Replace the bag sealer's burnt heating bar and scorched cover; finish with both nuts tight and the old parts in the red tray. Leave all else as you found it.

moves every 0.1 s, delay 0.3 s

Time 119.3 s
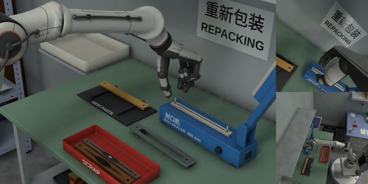C529 R528666560504600500577497564041t521535676i534598678m509598678r486557594l469556584e426589468

R454503539500498501500
R456503538
R460503535501499501500
R466504530
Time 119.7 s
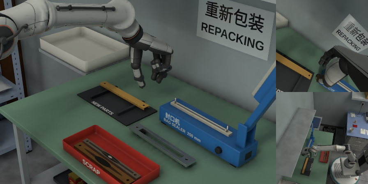C529 R505667581503600501576497565041t521535676i534598678m509598678r486557594l469556584e418589473

R474510522501499500500
R482518515
R490523507
R496524502
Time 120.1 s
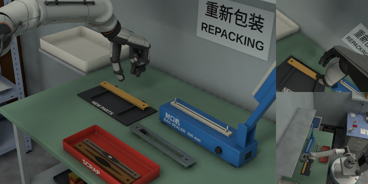C529 R490669593503600501575497566041t521535676i534598678m509598678r486557594l469556584e416590478

R500519498
R501512498
R500504499
hold
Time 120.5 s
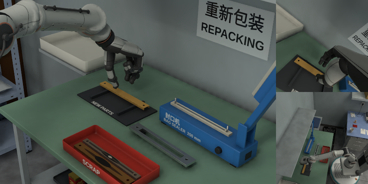C529 R487680597503600501575497566041t521535676i534598678m509598678r486557594l469556584e416592481

R500499499
hold
hold
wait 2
R501499498
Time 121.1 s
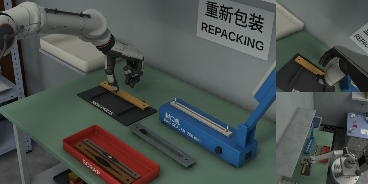C529 R487682597502600501575497566041t521535676i534598678m509598678r486557594l469556584e416592482

hold
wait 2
R500506499
R500512498
R500515498500501501500
